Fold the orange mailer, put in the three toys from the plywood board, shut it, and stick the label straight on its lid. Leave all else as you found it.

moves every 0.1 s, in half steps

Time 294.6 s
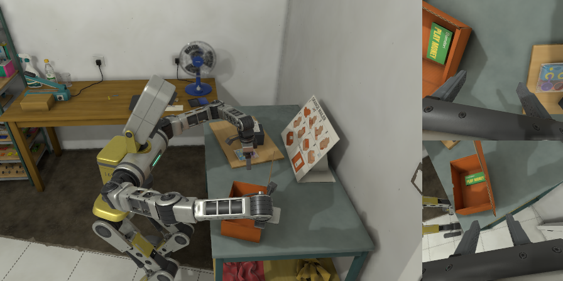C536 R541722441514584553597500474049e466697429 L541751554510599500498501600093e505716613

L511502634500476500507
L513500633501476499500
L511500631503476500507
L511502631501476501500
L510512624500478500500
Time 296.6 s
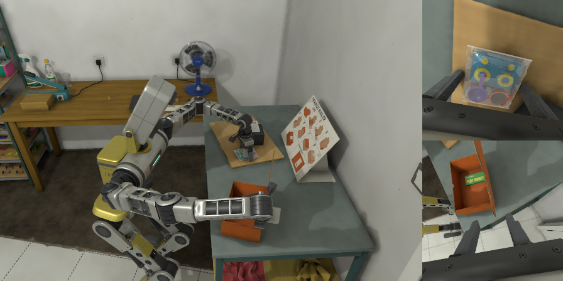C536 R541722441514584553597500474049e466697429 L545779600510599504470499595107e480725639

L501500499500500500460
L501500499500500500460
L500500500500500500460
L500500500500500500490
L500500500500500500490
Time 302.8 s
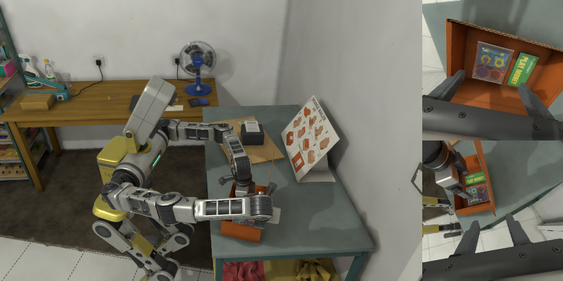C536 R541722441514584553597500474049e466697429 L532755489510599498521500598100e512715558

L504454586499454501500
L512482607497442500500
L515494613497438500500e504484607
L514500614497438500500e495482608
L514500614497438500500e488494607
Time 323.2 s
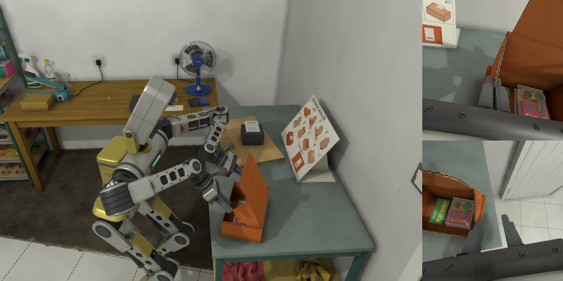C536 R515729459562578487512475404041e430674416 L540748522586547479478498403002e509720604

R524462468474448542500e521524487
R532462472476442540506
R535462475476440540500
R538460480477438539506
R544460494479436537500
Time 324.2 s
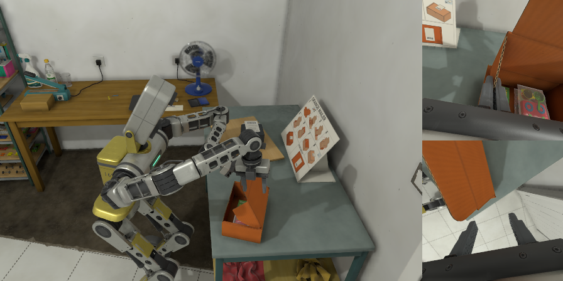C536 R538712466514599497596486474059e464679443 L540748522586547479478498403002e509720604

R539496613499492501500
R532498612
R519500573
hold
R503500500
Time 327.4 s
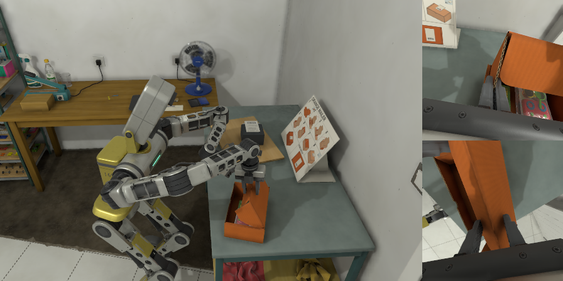C536 R538737486511599497596489474039e471687449 L540749523585548479477499403002e509720604

R504504501500508503500 L518500498499508504500
R503504500500508500500 L520502499499508501500
R503506500500510500500 L520502499499510501500
R503504500500510500500 L518500501499508501500
L513500501
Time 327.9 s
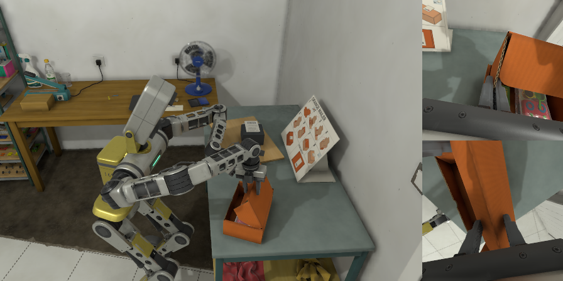C536 R538737487511599497593489466039e472687450 L545748522583548472469499405002e506720609

hold
hold
L504502501500500500510
L504502501500500500508
hold
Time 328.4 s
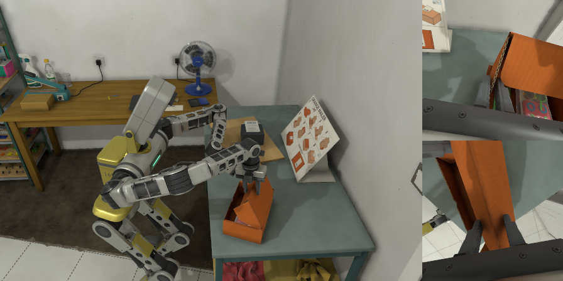C536 R538737487511599497593489466039e472687450 L546749522583548472469499405010e506720610

hold
L497498500500498500503
L489494506
L478486515503502503506
L463470537516508518500
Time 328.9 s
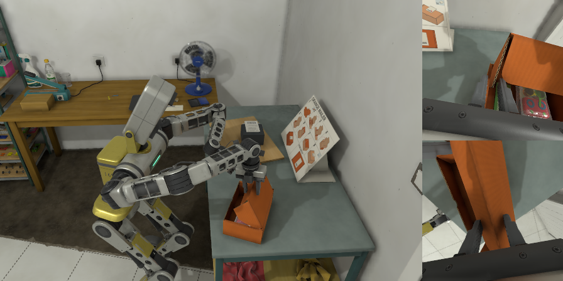C536 R538737487510599497593489466039e472687450 L542747525581551472468500405019e506719611

L455456557534516531509
L480458569546530532500
L514468573552544529504
L535478571550554528500
R500506500 L540486565546558530503
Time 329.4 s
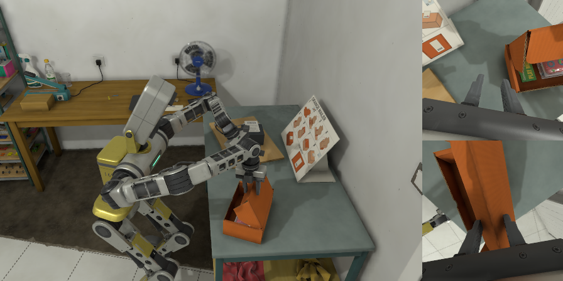C536 R538737487511599497593489466039e472687450 L542737543554581477434524429035e496710623

R496508502497500492500 L544494561543560530500
R489512506494500483500 L547496558541562527503
R485516508492500479500e474472478 L546498559539564528500e519482471
R483518506494500478500 L546498568536558529504e520480467
R483520506494500478500 L537504592522530526500
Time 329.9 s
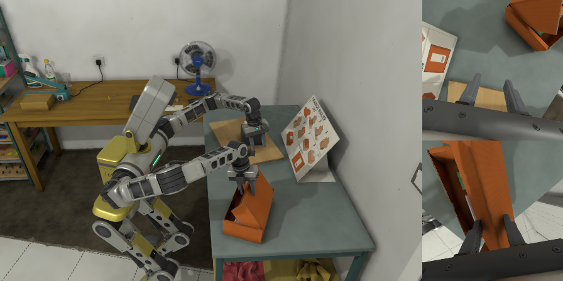C536 R535740488528596491590471467039e467681445 L555736561519598489403516482042e499706619

R483520506492500479500 L525512614505498524500
R485522508491500480500 L511518628489468517500
R486522506492500479500 L501520627481448512504
R486522506492500479500 L497522626479440511500
R489524506494500480500 L498522625478440512503
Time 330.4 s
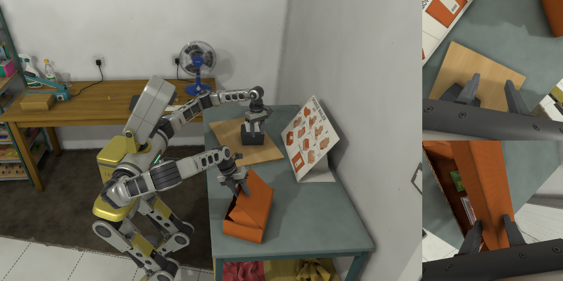C536 R531746489547587484582451470039e462676444 L556741595509598480416497446049e490712631

R489524506494500480500 L500520626476440511500
R490524505492498479500 L501520627476438511500
R492526503492500479500 L500522626476438511500
R493526504492500479500 L500520626478440512505
R494526503491500480500 L501520627478440512500
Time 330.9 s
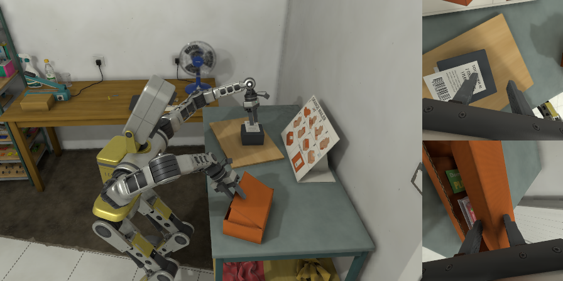C536 R528752490563574479570433474039e461673448 L555747630515592465460473412054e479717640

R496524502492500482500e507498531 L501520622479442511500
R499516501497500489500 L502516595483454509500
R501506501498500496500 L502512565489468506500
R503502500 L504508551492476503500
L503508552492476503503
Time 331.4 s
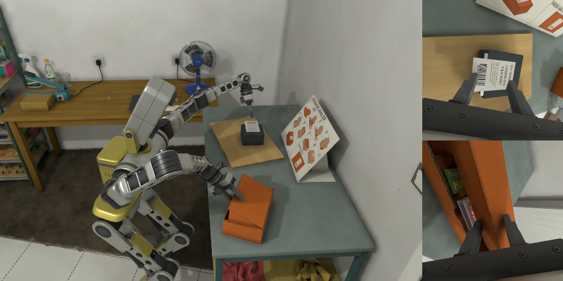C536 R527754491569569477564427476039e462673453 L555750652524588459495458409054e482717638

L503506547493478504500
L501504525
L502502507499496501500
hold
hold
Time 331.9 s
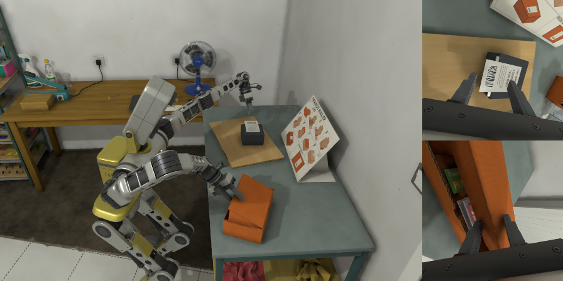C536 R527754491569569477565428476040e462673453 L555751657525587458503456410057e488714632

hold
hold
R500506503502498510500
R496512504503498520504 L500500500
R492514506508498529500
R490514507513500542506
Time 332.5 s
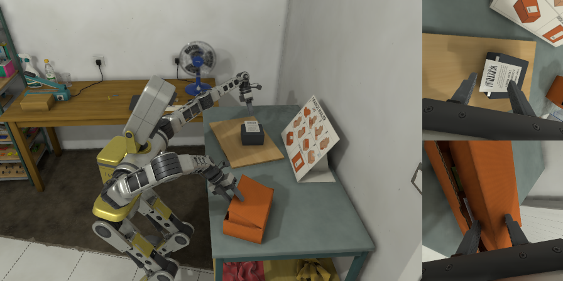C536 R525756491560577479573437475045e462674450 L555751657525587458503456410057e488714632

R489514506517500555500
R489514506522500562500
R492516503525500564500
R499518501523498563496
R507518498520498552500
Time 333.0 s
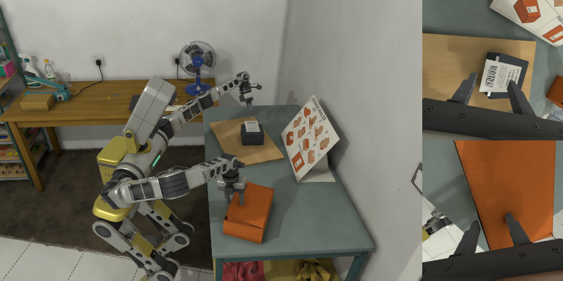C536 R523759492511599496594488467046e469687443 L555751657525587458503456410057e488714632

R513520495513500536480
R513518495505500515500
R507518498500500497500
R504512498
hold
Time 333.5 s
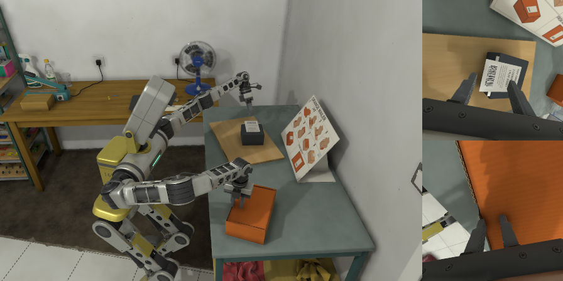C536 R525763492498600501594502467027e473693444 L555751657525587458503456410057e488714632

hold
hold
R511484480507500496500 L504518490501502499500
R517462458512500493495 L505538480
R519454444512500493500 L501550473e453526536
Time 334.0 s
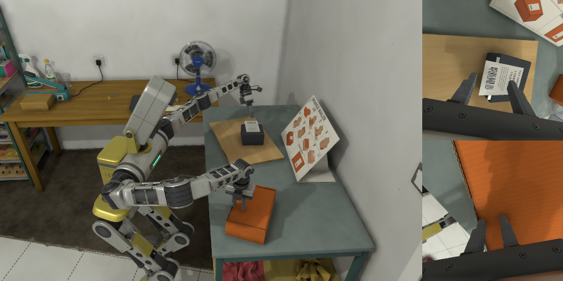C536 R527759488501600506594501467022e471693440 L556755655525587459502457410057e484718636

R521464440510500495492 L499552472
R523478434506500500500 L499534475
R522490430503498503495 L501508482
R522494427502498504500 L501486490
R523494428502500504492 L500474497
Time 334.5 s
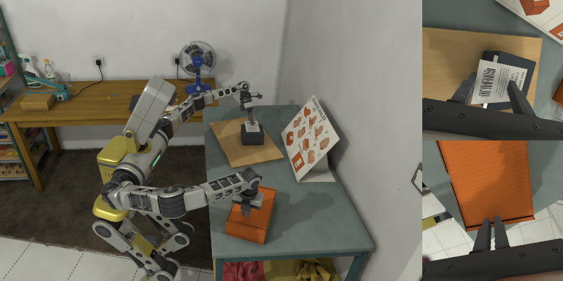C536 R533753470500599511595503468008e468695432 L556761649526587458502456410058e477720641

R522494430 L500470494
R519494433500500503500e503506500 L500474492
R511496459 L500488500
L500504514
R500500500 L499506513
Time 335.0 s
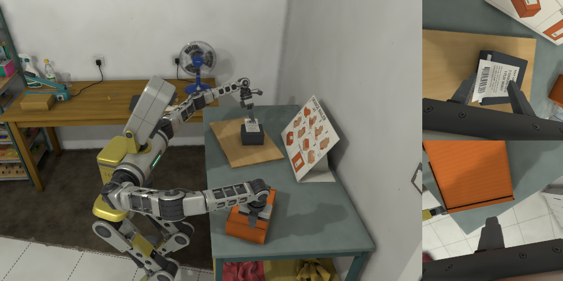C536 R537752457498599512595506468000e468697431 L556756649526587458502456410057e478719640

hold
hold
L500502500500500500460
L501502501500500500460
L500500500500500500460
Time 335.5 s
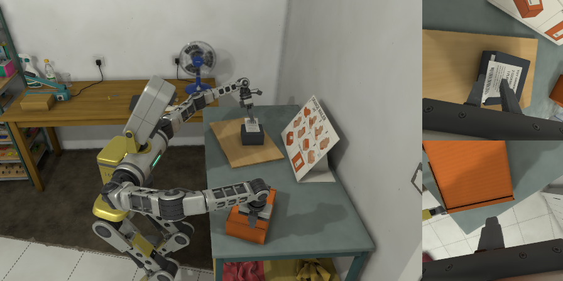C536 R537752457498599512595505468000e468697431 L556757650526587458502456410018e479719640

L501500499500500500482
hold
L500500500
hold
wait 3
R501500501
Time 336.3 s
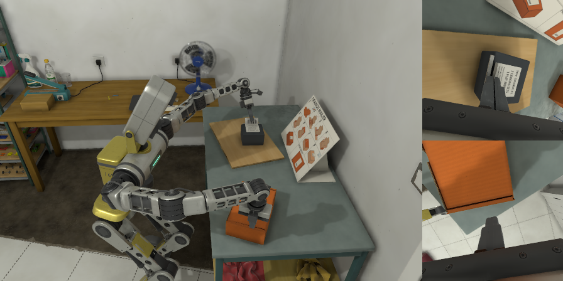C536 R537752457498599512595505468000e468697431 L556757650526587458502456410000e479719640

hold
hold
hold
L500476497507500501500
L500450494513500501500
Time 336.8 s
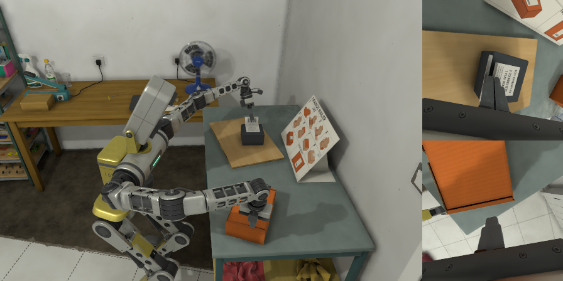C536 R537752457498599512595505468000e468697431 L556753650525589461503459409000e478719640

L499438483514500500500
R499500499 L500442470517500499500
R498502493 L501432449523500499500
R500502486 L503422429527498501500
R499502483 L510428411523494499500
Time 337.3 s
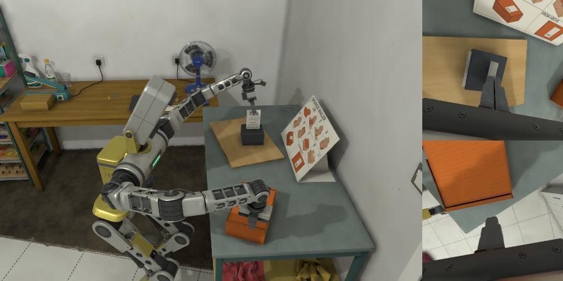C536 R537752455498599512595505468000e468697431 L557734636526595480504478402000e478715640

R499500483 L518444399515486495500
R499500483 L528470392507478490500e518484487
R499502483 L537490384500470486500
R499502483 L539502383495466485500
R499500483 L536502380494468486500
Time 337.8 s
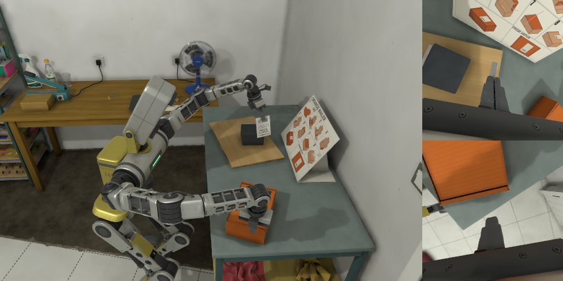C536 R536753450498599512595505468000e467698429 L565729606539592492526480405000e483711636

R498500484 L520502379493470488500
R498502484 L504502378491470489500
R498502482 L493502379490472490500
R498500482 L490500376488474492500e535480459
R499500483 L489500377488474492500
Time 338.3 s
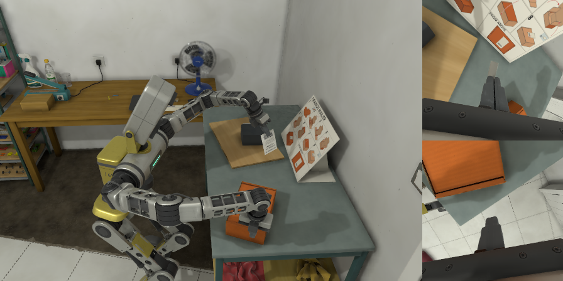C536 R536753446498599512595505468000e466698427 L566729572549587496546470417000e493708626

R499500483 L486500377488474492500
R499502483 L485504379487474493500
R499502483 L482502379487474493500
R499500483 L479500379487476493500
R499500483 L478502378487476493500
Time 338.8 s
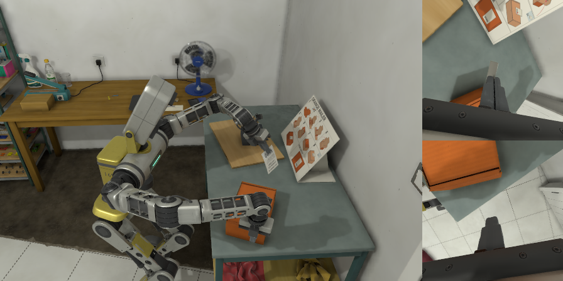C536 R536753441498599512595505468000e465699426 L561730539556583499562458434000e505704607

R499500483 L476502379486476495500e529480404
R499502483 L473502379484476493500e522480400
R498502484 L462500385486474492500e515486399
R498500484 L453502390483474492500e508488398
R499500483 L445502391483474492500
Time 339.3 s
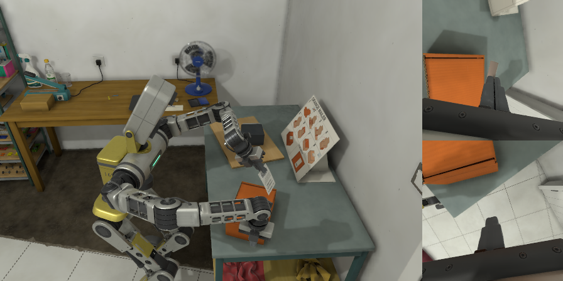C536 R536753436498599512595505468000e464699425 L551730507561579502572445457000e511699580

R499500483 L444506396483474492500
R499502483 L450530410484478493500
R498502484 L462552432489484495500
R498500490 L480540465494490497500
L494514489
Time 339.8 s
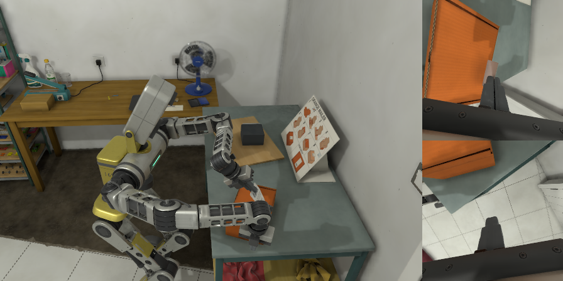C536 R535753433498599512595505468000e464700424 L542738489565576504574438474000e509702559

hold
R501500501
L500502500
L501516501
R500500503 L500530503
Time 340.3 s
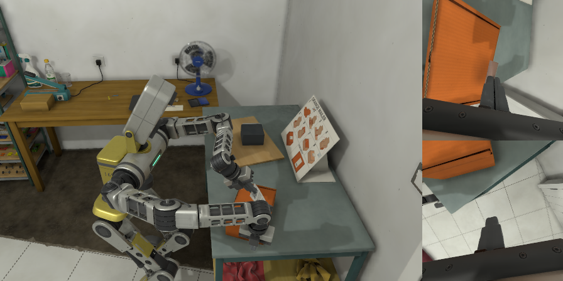C536 R535753433498599512595505468000e464700424 L542740489564576504574439474000e509703559

R508500518 L485536508
R515500539500498500500 L468534511e509530508
R523502563 L466536512e513560507
R527504583 L472540512e511576500
R529506598 L478542509e507570501
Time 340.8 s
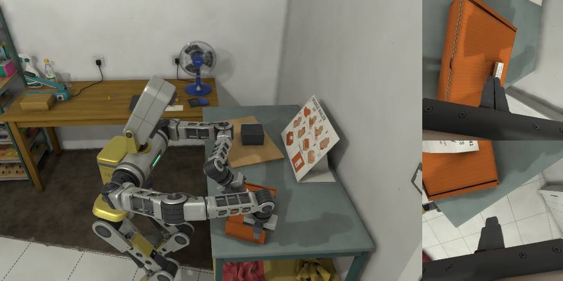C536 R541754448498599512595506469000e469700431 L534751492564576504574439474000e512715560

R529508607 L483540506e504560498
R526512610 L489538503e500550497
R525514608 L494534503e499540499
R523516607 L497520500
R523518601
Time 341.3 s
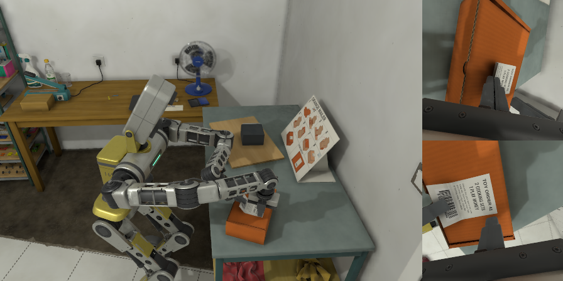C536 R547757478498599512595505469000e478702449 L532758493564576504574439474000e512727560

R517524576
R511524543
R505524518
R503520506
R501514501
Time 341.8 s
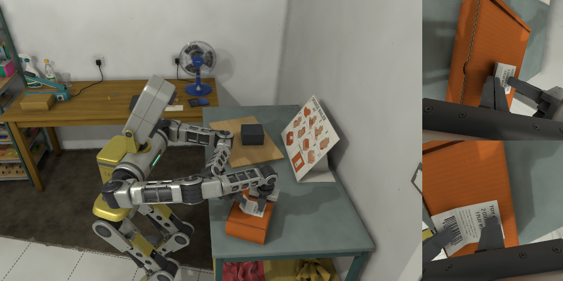C536 R549762486499599511595505469000e481707458 L532758493564576504574438474000e512727560

hold
hold
L501500499500500500514
hold
hold
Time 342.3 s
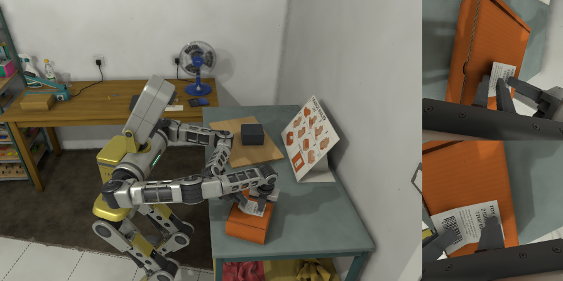C536 R549762486498599511595505469000e481707459 L532758493565576504574438474014e512727560

hold
L500490500
L500472500499498501500
L493458502501502501506
L479450508506508500500
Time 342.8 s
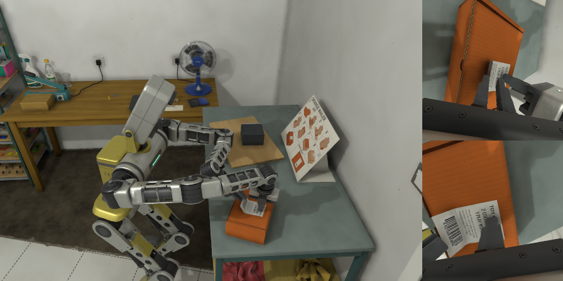C536 R549762486499599511595505469000e481707459 L531751493564576504574439473014e512724560

L478456529513516501518e505458527
L495472564518522501500e509442566
R499504501501500501512 L511484587523524502530e507440595
R496486502 L516488594523526502500e498440602
R483476506500500497529 L513488594523526502518e491456601
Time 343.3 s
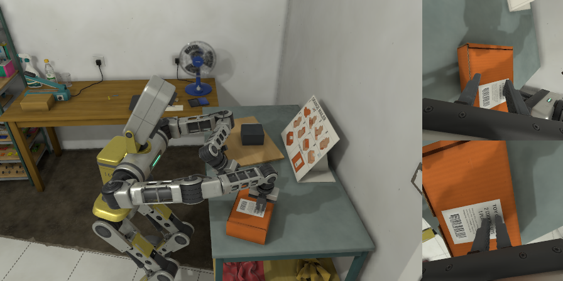C536 R548760487498599512595505468026e481706458 L531745513565576503566447447055e513710578

R466478512497500494500 L512486593523526502500
R448488517497500492500e471448443 L510486592523526502512
R437502520497502492500 L513488592523526502500
R444512516500502494500 L514488593524526501512
R469522510 L513488592524526501500
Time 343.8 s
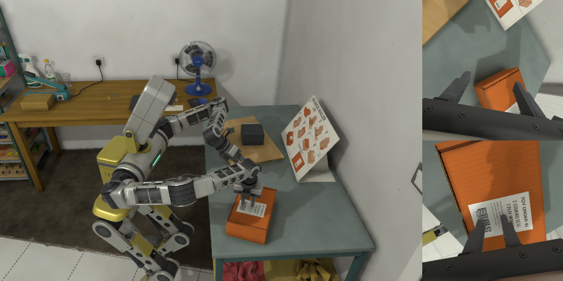C536 R535760491505599510595498468031e474695445 L534741538565576504550462422080e507707605

R490528505 L509490572518520501500
R499526501 L505496535
R499518499 L502498507503502500500
hold
L501502499
hold
